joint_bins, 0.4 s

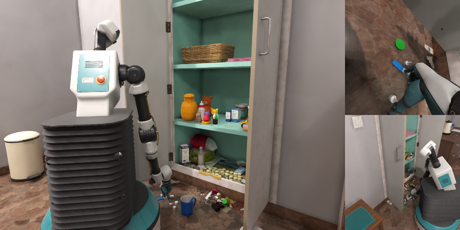R joints 30 9 16 -30 9 12, 307 -344 31, -20 -27 -94, 93 26 -27, 71, tips 15 -12 123, 15 105 124, 6 43 74, -10 40 66, -21 39 59. Torso joints 15. Camera -1030 -253 860, 98 -10 -19, -11 -99 -2

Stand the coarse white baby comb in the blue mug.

124 129 127 94 140 152 190 128 128 128 129 128 128 128 128 128 128 128 128 128 128 128 128
